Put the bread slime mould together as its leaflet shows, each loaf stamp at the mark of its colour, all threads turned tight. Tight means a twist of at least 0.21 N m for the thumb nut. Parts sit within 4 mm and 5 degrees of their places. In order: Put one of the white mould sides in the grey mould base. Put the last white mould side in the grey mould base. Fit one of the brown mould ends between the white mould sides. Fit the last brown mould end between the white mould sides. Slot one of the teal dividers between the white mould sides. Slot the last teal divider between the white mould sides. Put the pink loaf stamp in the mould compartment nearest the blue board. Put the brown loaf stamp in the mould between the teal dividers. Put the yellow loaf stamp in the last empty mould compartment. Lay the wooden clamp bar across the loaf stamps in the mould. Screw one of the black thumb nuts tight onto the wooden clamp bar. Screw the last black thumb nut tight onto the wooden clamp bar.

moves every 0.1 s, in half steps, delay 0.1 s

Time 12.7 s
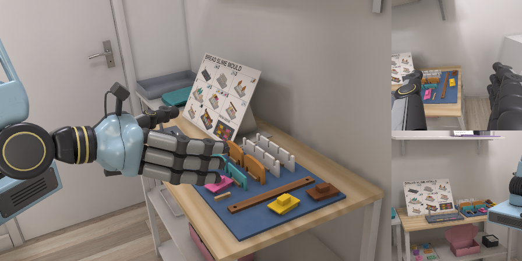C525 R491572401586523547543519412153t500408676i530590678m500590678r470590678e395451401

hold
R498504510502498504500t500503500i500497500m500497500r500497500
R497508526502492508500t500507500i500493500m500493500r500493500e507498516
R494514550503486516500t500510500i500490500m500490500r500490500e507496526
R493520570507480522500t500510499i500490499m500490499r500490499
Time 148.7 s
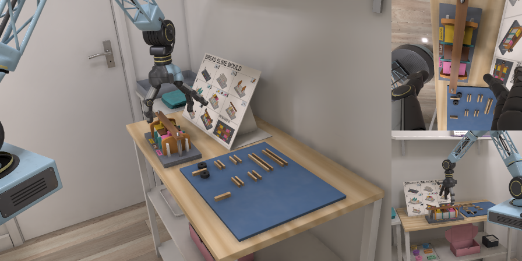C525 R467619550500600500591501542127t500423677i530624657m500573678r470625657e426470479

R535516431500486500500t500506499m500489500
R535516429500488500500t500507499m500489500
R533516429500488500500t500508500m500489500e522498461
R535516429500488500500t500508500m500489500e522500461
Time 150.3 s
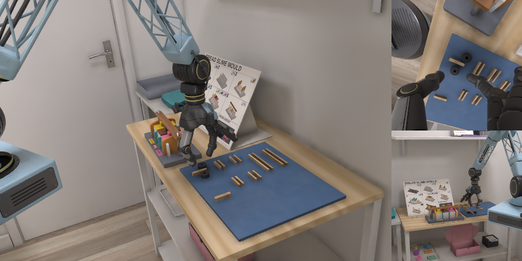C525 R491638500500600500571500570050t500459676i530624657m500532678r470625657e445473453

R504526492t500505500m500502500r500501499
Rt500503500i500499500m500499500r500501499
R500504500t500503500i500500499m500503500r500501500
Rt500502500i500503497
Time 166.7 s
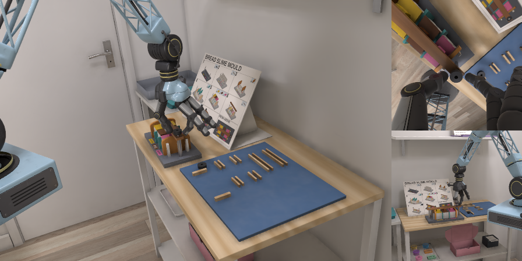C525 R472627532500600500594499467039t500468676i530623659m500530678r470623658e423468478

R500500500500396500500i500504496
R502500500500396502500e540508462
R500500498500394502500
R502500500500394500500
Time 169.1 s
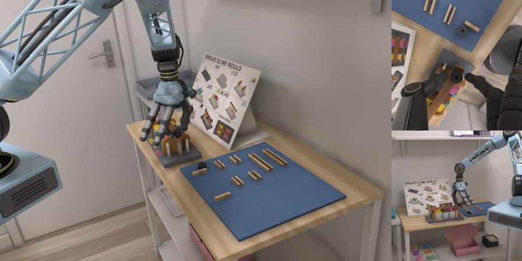C525 R472627533500600500440500420039t500468676i530622659m500530678r470624657e468495435

R500500498500418500500
R500500500500452500500
R500500500500482500500
hold
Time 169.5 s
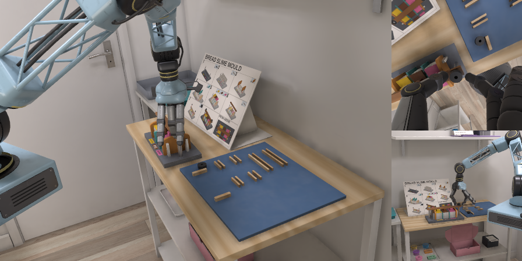C525 R472627533500600500491500400039t500468676i530622659m500530678r470624657e473503431

hold
hold
R500500502500502500500t500501500i500503497m500499500
R498500500t500505500m500496500
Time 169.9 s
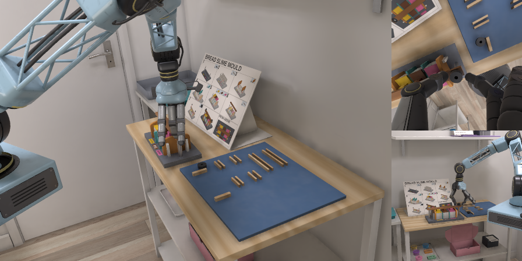C525 R472627532500600500492500400039t500468676i530622659m500530678r470624657e473502431

R498500500500502500500m500495500
R500500500500504500500t500505500i500503497m500495500
R500500500500504500500t500505500m500495500
R500500500500510500500t500501500m500495500e502502500
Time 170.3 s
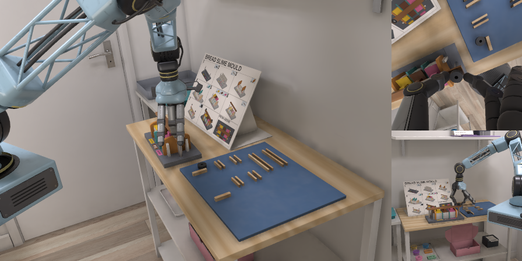C525 R471627533500600500489500401029t500473676i530621660m500525678r470624657e473502431

R500500500500540500500t500501500m500499500e494488508
R500502500500574500500t500507498i500503498m500491497r500499501
R498500502500592500500t500514495i500499501m500482493r500495504
R498500502500596500500t500517494i500494504m500476490r500492507e471462525
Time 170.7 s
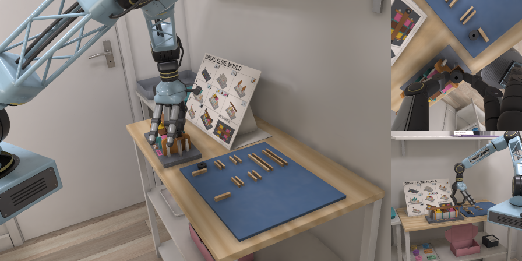C525 R471627533500600500456500410025t500474676i530622660m500522678r470624658e471499433

R500500500502596500500t500516494i500492506r500493506
R500498500502596500500t500516494i500492506m500476490r500492506
R500498500500598500500t500516494i500492505r500491506
R500498502500598500500i500492505r500493505e467464531
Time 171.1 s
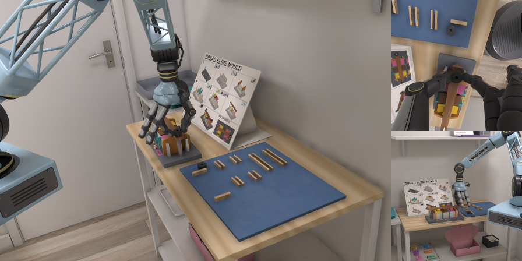C525 R471628533500600500409500458023t500475676i530613666m500522677r470614666e465491438

R502498502500598500500i500492505r500492505
R502498500500600500500i500492505r500492505
R502498502500602500500i500492505r500494503
R502498500500602500500i500494503r500495502
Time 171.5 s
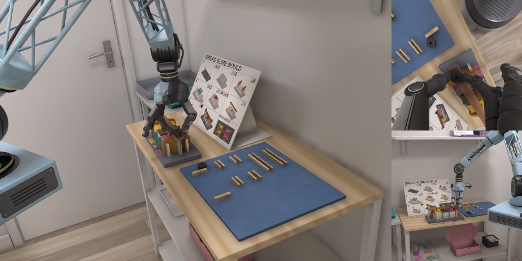C525 R472628533500600500404500528023t500476675i530603673m500522677r470604672e458484445

R502498500502602500500r500496502e463472532
R502498500500604500500i500498501r500495503
R502498500500604500500i500497501r500494503
R502500500500604500500r500497501
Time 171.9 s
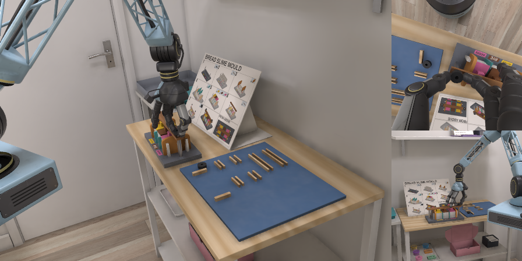C525 R472628533500600500447500585023t500476675i530598675m500522678r470599675e450478452

R502498500500604500500e463478534
R502498500500606500500i500499500r500499500
R502498500500608500500
R502498500500608500500
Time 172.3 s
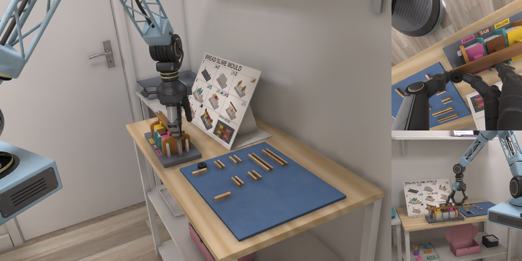C525 R472628533500600500519500598023t500476675i530595676m500522677r470596676e442473460

R502500498500608500500e465486535
R502500498500608500500
R502500498500608500500
R500498498500608500500
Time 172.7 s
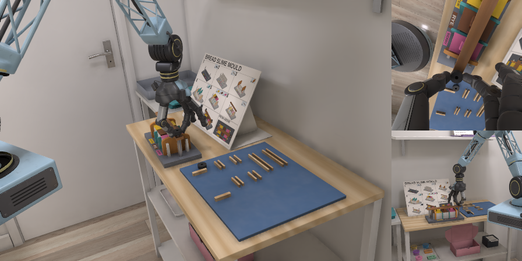C525 R472628533500600501582500557023t500475675i530595676m500522677r470595676e434470467

R500498498498608500500e467492533
R500500498498608500500
R500500498500608500500
R500498498500608500500
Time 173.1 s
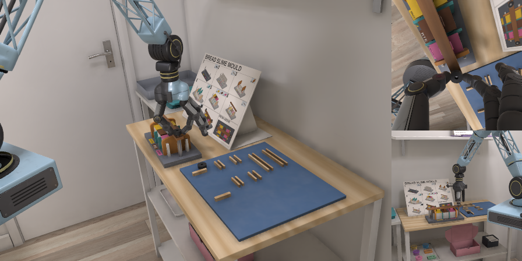C525 R472628533500600500599500484023t500475675i530595676m500522677r470595676e427468475

R500500498500608500500
R500500498500608500500
R498498498500608500500e469500531
R498500500500608500500
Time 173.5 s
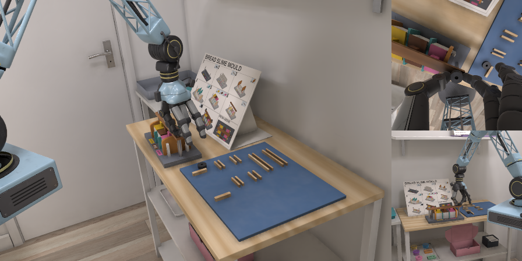C525 R472628533500600500559500420023t500475675i530595676m500522677r470595676e420468482

R498500500500608500500
R498500500498608500500
R500500500498608500500
R500500500500608500500e471506531
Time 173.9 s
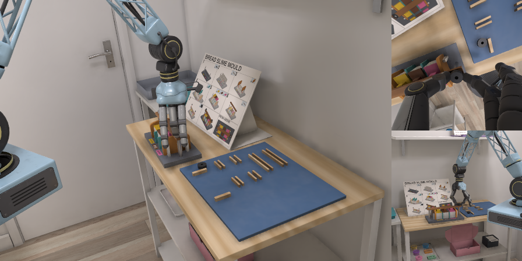C525 R472628533500600500486500401023t500475675i530595676m500522677r470595676e413468489

R498500500500602500500
R500500500500566500500
hold
hold
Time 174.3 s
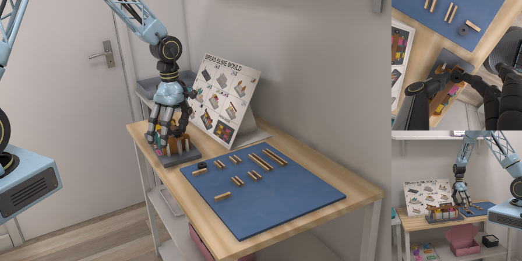C525 R472628533500600500434500425023t500475675i530595676m500522677r470595676e407470495

hold
R500498500t500512496m500482493
Rt500504499m500494498
R500498500500498500500t500499500m500500501
R498496500500490500500m500501500
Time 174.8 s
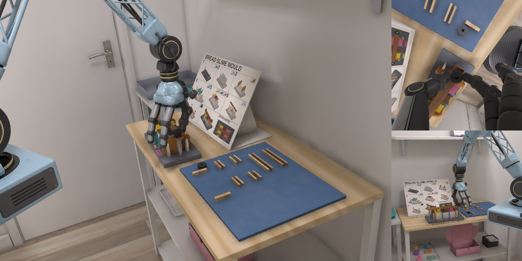C525 R472628533500600500434500424024t500475676i530595676m500522678r470595676e407470495

R498498500500456500500t500499500
R500498500500418500500m500500499
R500500498500398500500t500498499m500502499
R500500498500394500500t500495500i500510495m500505500r500510495
